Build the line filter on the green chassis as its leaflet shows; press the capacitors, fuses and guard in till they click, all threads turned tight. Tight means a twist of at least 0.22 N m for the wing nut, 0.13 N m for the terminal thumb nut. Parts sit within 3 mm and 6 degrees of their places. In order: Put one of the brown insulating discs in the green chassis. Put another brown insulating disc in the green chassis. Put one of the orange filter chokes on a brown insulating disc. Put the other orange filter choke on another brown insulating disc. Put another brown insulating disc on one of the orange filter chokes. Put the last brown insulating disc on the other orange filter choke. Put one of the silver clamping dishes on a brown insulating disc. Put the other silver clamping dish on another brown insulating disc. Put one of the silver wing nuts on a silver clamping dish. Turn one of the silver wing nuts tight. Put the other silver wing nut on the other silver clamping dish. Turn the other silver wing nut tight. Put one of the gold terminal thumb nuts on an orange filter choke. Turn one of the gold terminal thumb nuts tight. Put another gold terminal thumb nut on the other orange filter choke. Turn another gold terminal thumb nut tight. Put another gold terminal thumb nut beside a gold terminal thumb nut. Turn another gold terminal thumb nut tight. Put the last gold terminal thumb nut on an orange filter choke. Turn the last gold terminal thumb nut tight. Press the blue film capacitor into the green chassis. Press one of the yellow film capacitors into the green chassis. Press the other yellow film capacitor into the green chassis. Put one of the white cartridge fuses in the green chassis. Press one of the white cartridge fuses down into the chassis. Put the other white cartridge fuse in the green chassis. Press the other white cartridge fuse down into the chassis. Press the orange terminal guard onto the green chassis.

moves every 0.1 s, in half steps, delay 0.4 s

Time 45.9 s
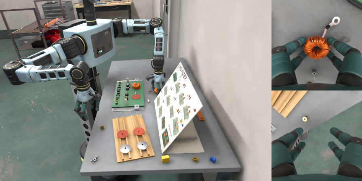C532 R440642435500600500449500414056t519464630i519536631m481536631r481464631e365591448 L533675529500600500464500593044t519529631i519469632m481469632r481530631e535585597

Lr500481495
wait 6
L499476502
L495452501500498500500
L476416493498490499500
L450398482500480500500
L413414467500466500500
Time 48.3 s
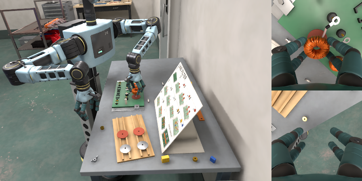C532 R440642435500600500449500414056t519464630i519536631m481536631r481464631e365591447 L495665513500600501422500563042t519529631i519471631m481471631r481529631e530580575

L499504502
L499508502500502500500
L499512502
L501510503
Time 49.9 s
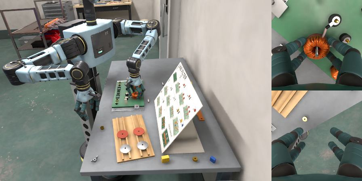C532 R440642435500600500449500414056t519464630i519536631m481536631r481464631e365591448 L495671513500600501423500564042t519529631i519471631m481471631r481529631e529584573

R639546493498560499500 L517456522500494500500t500503500i500497500m500497500r500503500
R665556492498570499500 L546438552500482500500t500505500i500495500m500495500r500505500
R673560493498574499500e683466445 L575436586500472500500t500505500i500495500m500495500r500505500
R674560496498576496500e686478468 L597444615500462500500
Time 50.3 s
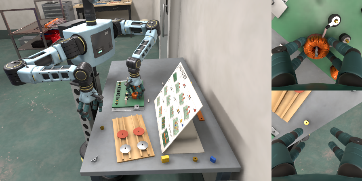C532 R448645434499600501439500421057t518463630i519537631m481536631r481463631e372588442 L495670513500600500423500563045t519530631i519469631m481469631r481530631e530583574

R668556494498574496500 L603454628500458500500i500498500
R640546494496562495500 L600462638502456501500e500476669
R604536496498546496500 L593466643502454501500t499500500e482484668
R561520499498526496500 L581466650502454501500e463494670
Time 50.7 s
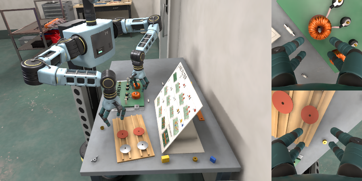C532 R476655432498600501412499453058t518463630i519537631m481537631r481463631e403582431 L506660525500600500415500552055t519536631i519464631m481465631r481535631e534576590

L570466657503454499500e444508671
R506500501498504496500 L558468662503454499500
L547468665503454499500
L539470667503454502500
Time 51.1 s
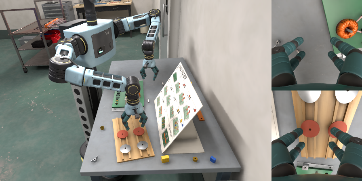C532 R496663431498600501402498481058t518463630i519537631m481537631r481463631e424583432 L523654548500600499404500528056t519536631i519464631m481464631r481535631e532573620

L531468669504454500500
L524470669504454500500
L518470663504456500500
L511476639504464500500
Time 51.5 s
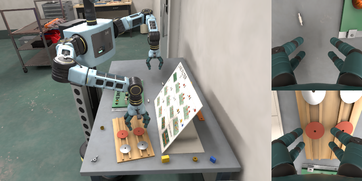C532 R497663431500600500401500483058t518463630i519537631m481537631r481463631e425583432 L533648576500600498400500502056t518536631i519464631m481464631r481535631e516579650

L507482606504472500500
L503490562
L502496529504492500500
L499498509
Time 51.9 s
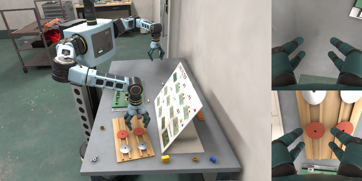C532 R497663431500600500401500483058t518463630i519537631m481537631r481463631e425583432 L537643603500600498403500477056t518536631i519464631m481464631r481535631e492592666

hold
hold
hold
hold
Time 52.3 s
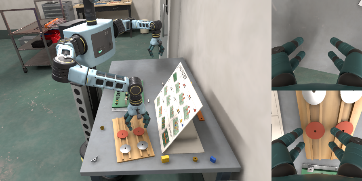C532 R498663431500600500401500483058t518463630i519537631m481537631r481463631e425583432 L537642611500600500405500470056t518536631i519464631m481464631r481535631e486594668

hold
L497500498
hold
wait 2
R500514504
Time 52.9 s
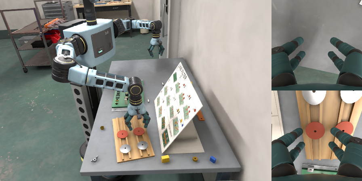C532 R498663431500600500401500483058t518463630i519537631m481537631r481463631e425583432 L537642611500600500405500470056t518536631i519464631m481464631r481535631e486594667

R503530506
R505548508
R502554504
R501546503
R497532501
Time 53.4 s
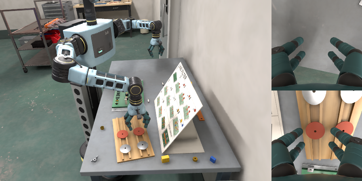C532 R498664431500600500401500483058t518463630i519537631m481537631r481463631e426584432 L537642610500600500405500470056t518536631i519464631m481464631r481535631e486594667

R497516501
hold
hold
Rt500506500i500494500m500494500r500506500
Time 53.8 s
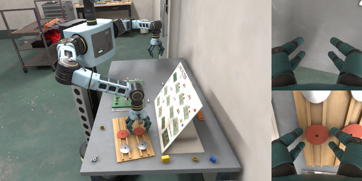C532 R499672432499600500401499483058t518463630i519537631m481537631r481463631e428587433 L537642610500600500405500470056t518536631i519464631m481464631r481535631e486594667

Rt500512500i500488500m500488500r500512500
Rt500512500i500488500m500488500r500512500
Rt500501500i500497500m500497500r500503500
Rt500503499i500494499m500493498r500505499
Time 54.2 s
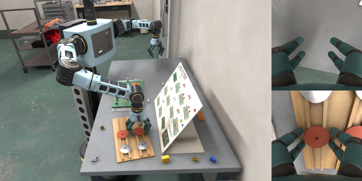C532 R498674432500600500401500483055t518464631i519536631m481536631r481464631e428588433 L537642610500600500405500470056t518536631i519464631m481464631r481535631e486594667

Rt500505499i500491498m500490498r500507498
Rm500491498
Ri500493498
hold
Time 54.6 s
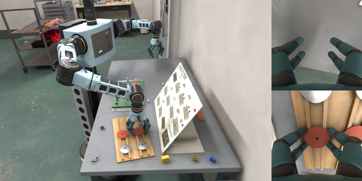C532 R498674432500600500401500483044t518470631i519530631m481530631r481470631e428587433 L537642610500600500405500470056t518536631i519464631m481464631r481535631e486594667

hold
R498474503
R498448511500496500500
R497422545500486500500
R496416586500474500500
R494434629500460500500
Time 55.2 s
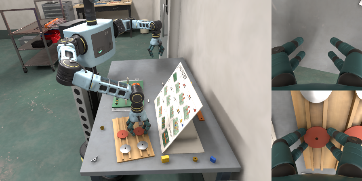C532 R498674432500600500401500483043t518470631i519529631m481530631r481471631e428587433 L537642610500600500405500470056t518536631i519464631m481464631r481535631e486594667

R493460654500452500500e524480507
R492484667502448501500e543484514
R493494670502446501500 Le503500499
R492498672502446501500
